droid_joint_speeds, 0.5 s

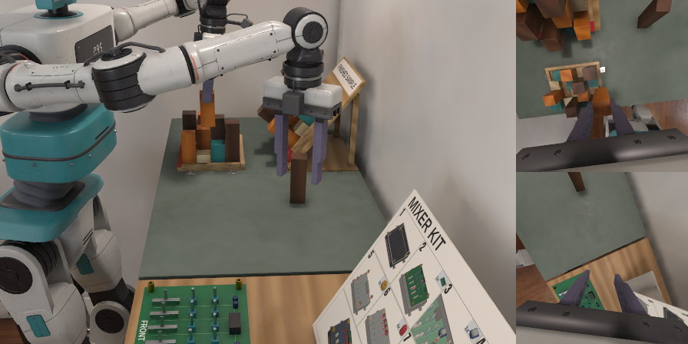R joints 100 24 -85 50 -89 103 -42, 606 -234 229, 0 0 -100, 93 -36 0, 58. L joints 107 62 -88 123 -67 101 77, 331 242 215, -11 -4 -99, 22 -98 1, 37. Torso joints 393. Camera 663 -1207 675, -12 90 -42, 99 14 1

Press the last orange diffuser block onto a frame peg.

[0.00, 0.00, 0.00, 0.00, 0.00, 0.00, 0.00, 0.55, -0.06, 0.55, 0.07, -0.16, -0.16, 0.26, -0.70, 1.00, 0.000]
